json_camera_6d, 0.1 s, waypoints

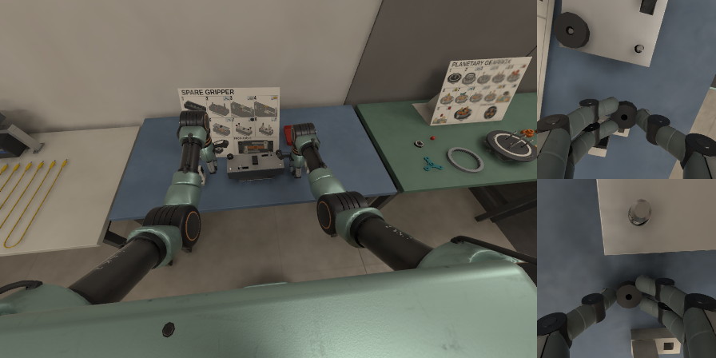R 118 -30 864, 0 54 84, -10 -84 54, 20, tips 0 -18 145, 12 17 147, -12 20 147. L -223 -45 785, 0 54 84, 28 81 -52, 15, tips 0 16 144, 12 -16 146, -12 -15 146. Base. Camera 1530, 0 -54 -84
{"right": {"position": [0.118, -0.030, 0.864], "rotation": [-0.994, 0.088, -0.056, -0.105, -0.837, 0.537], "gripper": 0.020, "thumb": [0.000, -0.018, 0.145], "index": [0.012, 0.017, 0.147], "middle": [-0.012, 0.020, 0.147]}, "left": {"position": [-0.223, -0.045, 0.785], "rotation": [0.961, -0.229, 0.154, 0.275, 0.807, -0.522], "gripper": 0.015, "thumb": [0.000, 0.016, 0.144], "index": [0.012, -0.016, 0.146], "middle": [-0.012, -0.015, 0.146]}, "base": [0.000, 0.000, 0.000]}

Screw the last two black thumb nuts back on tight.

{"right": {"position": [0.118, -0.060, 0.816], "rotation": [-0.994, 0.089, -0.057, -0.105, -0.837, 0.537], "gripper": 0.001, "thumb": [0.000, 0.009, 0.132], "index": [0.012, -0.002, 0.138], "middle": [-0.012, -0.002, 0.137]}, "left": {"position": [-0.219, -0.052, 0.774], "rotation": [0.824, -0.475, 0.309, 0.567, 0.695, -0.442], "gripper": 0.001, "thumb": [0.000, -0.007, 0.133], "index": [0.012, 0.003, 0.137], "middle": [-0.012, 0.003, 0.137]}, "base": [0.000, 0.000, 0.000]}
